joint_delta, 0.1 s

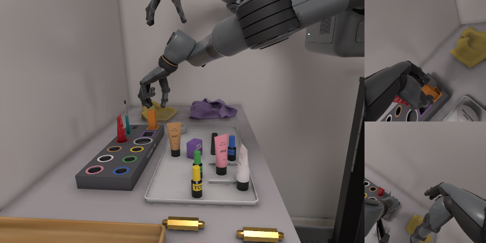R joints 81 53 -48 91 -116 91 -130, 603 -70 1176, 0 0 -100, 100 0 0, 96, tips 17 -13 122, 29 106 123, 6 107 125, -18 107 121. L joints 64 40 -76 95 37 -61 69, 641 14 902, 0 0 -100, -98 19 0, 34, tips 17 -22 124, 26 -73 125, 6 -72 125, -13 -42 62. Torso joints 672. Camera 428 842 1108, 14 -94 -31, -99 -13 -4

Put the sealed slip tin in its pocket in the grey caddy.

L481533484579486532462522t500512500i501489500m500488500r500501504
